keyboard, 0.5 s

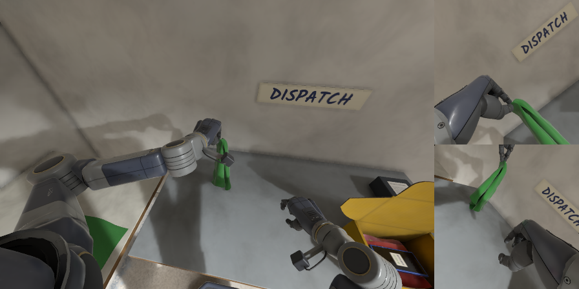R 227 517 227, -3 95 32, -21 -32 93, 14, tips 14 27 124, 15 68 125, 6 43 74, -10 40 66, -21 39 60. L 2 363 435, 19 82 54, -28 57 -77, 0, tips 15 -38 125, 17 -53 126, 6 -45 63, -10 -43 56, -22 -42 51. Base. Head 10 42. Camera 687, 0 67 74, 100 0 0

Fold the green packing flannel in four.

R> x1 L> d9 r58 s38 i7 e6 l3
